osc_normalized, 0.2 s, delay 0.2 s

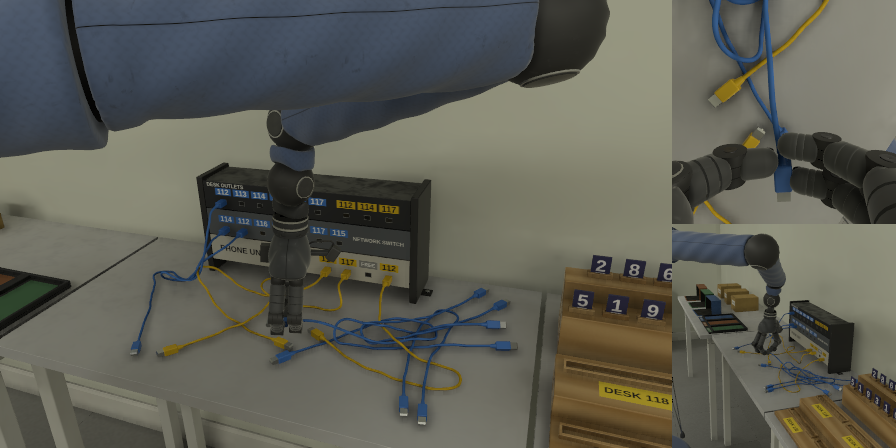R 577 -329 73, -6 6 -100, -96 -27 4, 4, tips 0 -16 159, 15 4 160, -15 15 160. Base. Camera -197 -680 624, 87 29 -39, 30 -95 -4

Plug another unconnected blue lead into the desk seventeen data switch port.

[0.118, 0.053, 0.001, 0.013, 0.009, -0.434, 1.00, 0.000, 0.000, 0.000, 0.000, 0.000, 0.000, 0.000, 0.000, 0.000, 0.000, 0.000, 0.000]
